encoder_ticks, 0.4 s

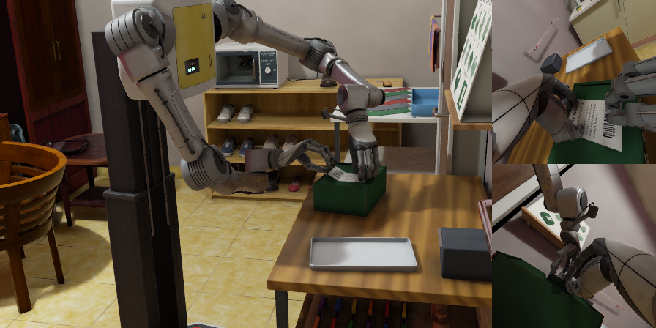R joints 24 -4 -91 67 -74 -96 109, 456 157 112, 88 -4 -47, 47 -2 88, 12, tips 16 37 134, 25 65 136, 6 65 135, -11 66 131. L joints 41 56 -61 96 -108 38 169, 549 158 98, 1 -2 -100, -59 80 -2, 42, tips 14 -22 134, 25 -79 135, 7 -80 134, -11 -83 132. Torso joints 900. Base. Camera 982 -1507 673, -41 86 -30, 91 42 -5
2319,2004,1014,2810,1211,961,3285,12,16,37,134,25,65,136,6,65,135,-11,66,131,2516,2686,1349,3146,820,2476,3975,42,14,-22,134,25,-79,135,7,-80,134,-11,-83,132,900,0,0,2048

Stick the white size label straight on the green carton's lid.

2322,2004,1000,2816,1221,948,3283,14,17,36,134,25,66,136,6,65,135,-11,66,131,2512,2682,1346,3135,823,2471,3965,44,13,-22,134,25,-81,135,7,-81,135,-11,-83,132,900,0,0,2048
